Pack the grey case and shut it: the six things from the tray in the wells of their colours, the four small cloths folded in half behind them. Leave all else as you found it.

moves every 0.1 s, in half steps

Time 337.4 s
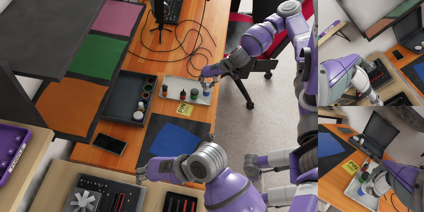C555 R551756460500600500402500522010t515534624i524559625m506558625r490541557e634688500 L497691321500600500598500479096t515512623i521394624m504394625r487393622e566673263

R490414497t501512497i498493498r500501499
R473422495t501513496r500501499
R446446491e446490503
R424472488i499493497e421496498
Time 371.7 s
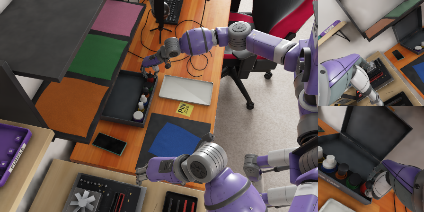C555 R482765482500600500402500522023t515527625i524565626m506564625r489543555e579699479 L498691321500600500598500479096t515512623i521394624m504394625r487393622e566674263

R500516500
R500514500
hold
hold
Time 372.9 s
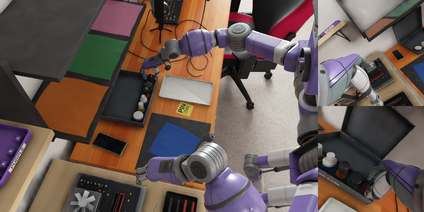C555 R482767482500600500402500522030t515523625i524569626m506568626r489543555e578700478 L498691321500600500598500479096t515512623i521394624m504394625r487393622e566674263

Rt500495500r500499505
Rr501499505
Rr501499506
hold
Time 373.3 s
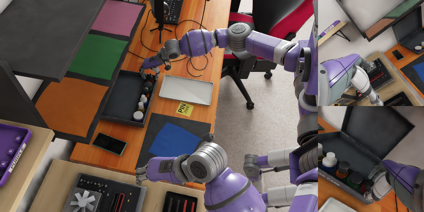C555 R482767482500600500402500522041t515519625i524575626m506574626r490541562e578700478 L498691321500600500598500479096t515512623i521394624m504394625r487393622e566674263

Rr500499504
Rr500499503
hold
Rr500500501
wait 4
Li501500500r500508501
Li502500500m501500500r500538496
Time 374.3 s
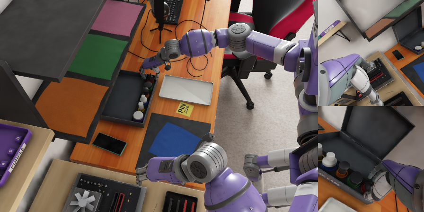C555 R482767482500600500402500522041t515519625i524575626m506574626r490540566e578700478 L498691321500600500598500479096t515512623i521394624m504394625r488395622e566674263

Lm502500500r502563471
Li502500500r502555450
Lr503529453
Lr501505472
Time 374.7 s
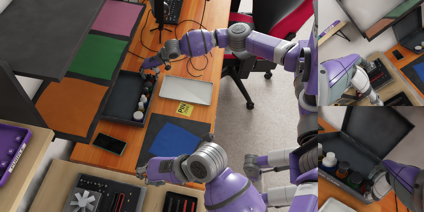C555 R482767482500600500402500522041t515519625i524575626m506574626r490540566e578700478 L498691321500600500598500479096t515512623i524395624m506394625r490460577e566674263

hold
Lr500499495
R500490500 L502506505t500495501i500509501m500506500r500500498
R500470500 L504514514t500489501i500514501m500511500
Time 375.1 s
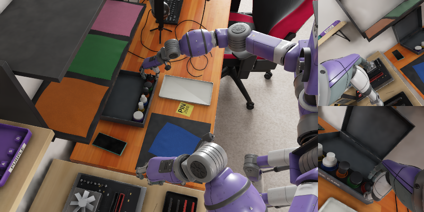C555 R482766482500600500402500522041t515519625i524575626m506574626r490540566e578699478 L498691321500600500598500479096t515511623i524397625m506395625r490460566e566674263

R500448500 L505528528t500489501i500514500m500512500
R500434500 L508544543t500487500i500511500m500512500
R508436489t500499500i500501500m500502500 L509558555500506500500t500488500i500512500m500512500
R521448466 L508566557500512500500t500487500i500513500m500512500
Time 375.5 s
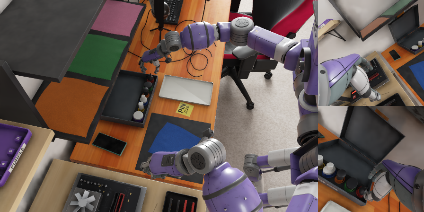C555 R483753481500600500402500522041t515519625i524575626m506574626r490540566e581694481 L499700330500600500597500477068t515496624i524414625m506411625r490460566e563676265

R535468444500502500500 L506566556500516500500t500487500i500506500m500512500
R544488428498502499500i500501499 L503562552503516499500t500495500i500505500m500505500
R549500419496504500500 L500560550503516499500t500497500m500505500
R549504419 L499558547503514499500t500502500i500501500m501500500e479514518
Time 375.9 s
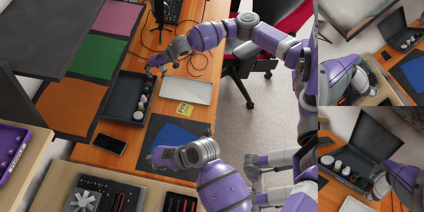C555 R490749468500600500403500523043t515518625i524576626m506576626r490540566e586691486 L500713340500600500594500467049t515486624i524422625m506421625r490460566e559680268

R549506419498504499500e508498507 L499558547503514499500t500493499i500503499m500505499r500500499e481512519
R546506420498504499500 L501556548503514499500t500499500i500501500m500502500r500500499
R546504420497504501500 L499556547502514501500t500495500i500503500m500503500
R550506418496504500500 L500560550502516501500t500500501i500499500m500500501r500500501
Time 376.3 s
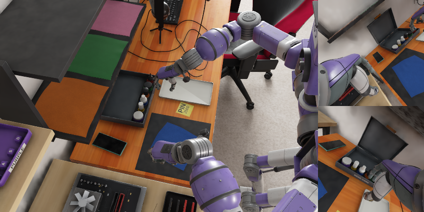C555 R502750449499600498404499527043t515518625i524577625m506576626r490540566e588692487 L500727352501600502590500456043t515483624i524425625m506424625r490460565e554683272

R550504418496504498500 L500560550503516499500i500499500r500500501
R546504420498504499500 L499558547503514499500t500501500m500499500
R547504418498504499500 L499558547503514499500
R549504419498504499500 L499558547503514499500e478524531
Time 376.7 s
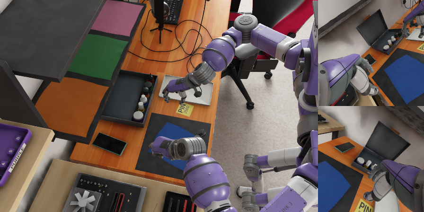C555 R513751430498600496405500530043t515518625i524577625m506576626r490540566e584695484 L500740363502600503584500446044t515483625i524424625m506424625r490460566e549689278

R548504421498504499500 L499556547503514499500e477518533
R547506418498504499500 L499558547500514500500e478526536
R535518432498502499500 L503560540500512500500e484530530
R511538458 L507558529
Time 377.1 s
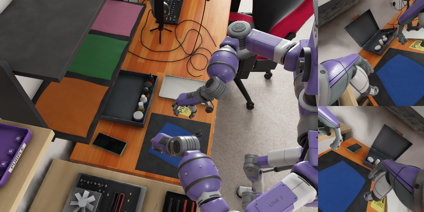C555 R522753414498600495405500533043t515518625i524577625m506576626r490540566e577698477 L500752373503600503578499437044t515483624i524424625m506423625r490460566e544695286

R496554477 L509556521
R490556481 L508556518
R492552486 L507552513
R495540493 L503540506
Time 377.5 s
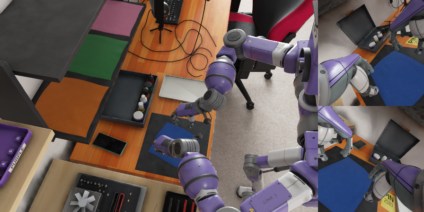C555 R520764410499600495405500533043t515518625i524577625m506576626r490540566e575705473 L502765377504600504578499437044t515483624i524424625m506423625r490460566e544701290

R499532497 L503530504
R500528500 L502528501
R500528500 L500528500
R498528499 L502528501
